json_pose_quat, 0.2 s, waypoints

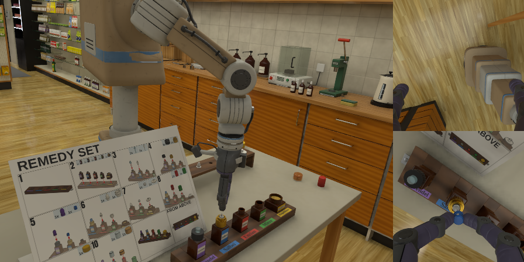R 56 -645 133, 0 0 -100, 68 73 0, 8, tips 0 -13 145, 0 12 146. L 344 322 418, 0 0 -100, 0 -100 0, 126, tips 0 75 146, 0 -74 147. Base. Camera -344 -1199 547, 46 82 -33, 88 -47 6
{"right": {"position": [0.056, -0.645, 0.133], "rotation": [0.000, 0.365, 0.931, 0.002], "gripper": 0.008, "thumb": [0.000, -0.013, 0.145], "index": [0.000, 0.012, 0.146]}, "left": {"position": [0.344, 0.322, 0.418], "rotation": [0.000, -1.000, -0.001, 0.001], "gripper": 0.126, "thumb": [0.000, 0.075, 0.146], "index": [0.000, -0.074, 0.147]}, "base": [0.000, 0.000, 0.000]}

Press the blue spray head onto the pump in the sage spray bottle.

{"right": {"position": [0.053, -0.648, 0.127], "rotation": [0.000, 0.366, 0.931, 0.000], "gripper": 0.000, "thumb": [0.000, -0.003, 0.141], "index": [0.000, -0.002, 0.139]}}
